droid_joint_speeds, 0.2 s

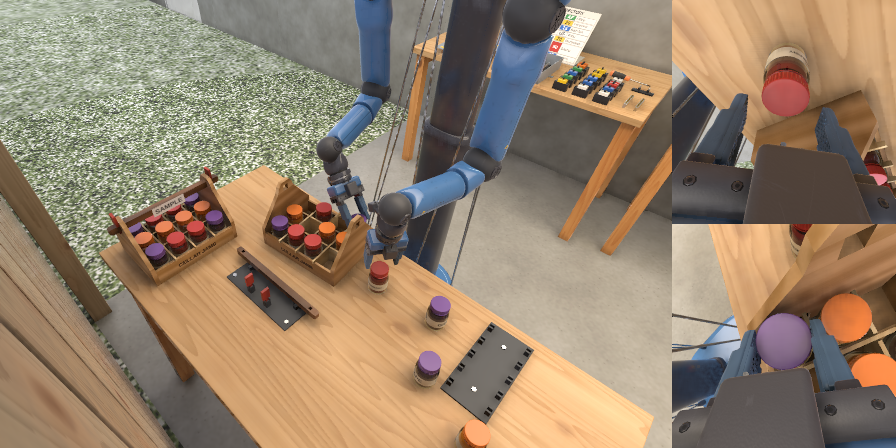R joints -15 -21 109 38 -73 -72, 312 -17 938, 10 63 -77, 99 -16 0, 49. L joints -8 -4 102 9 -103 65, 389 137 939, -10 -14 -98, 82 -58 0, 68. Torso joints 845. Base. Camera 996 540 1759, -53 -50 -69, -69 72 1

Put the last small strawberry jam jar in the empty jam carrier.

[0.01, 0.03, -0.26, 0.05, 0.18, -0.16, 0.60, 0.00, 0.00, -0.30, -0.01, 0.29, -0.07, 0.28, 0.000, 0.000, 0.000, 0.00]
